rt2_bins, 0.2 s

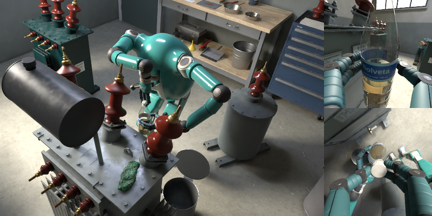R 413 196 1019, 0 0 -100, -46 -89 1, 20, tips 0 -19 145, 12 19 146, -12 18 146. L 412 200 888, 47 -88 -1, -88 -47 0, 59, tips 0 40 145, 12 -36 146, -12 -36 146. Camera 1306 974 1996, -61 -45 -65, -63 77 6

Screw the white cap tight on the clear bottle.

0 129 128 126 129 127 60 243 128 128 128 128 128 128 128 128 128 128 128 128 128 128 128 166 128 128 128 128 128 128 128 128 128
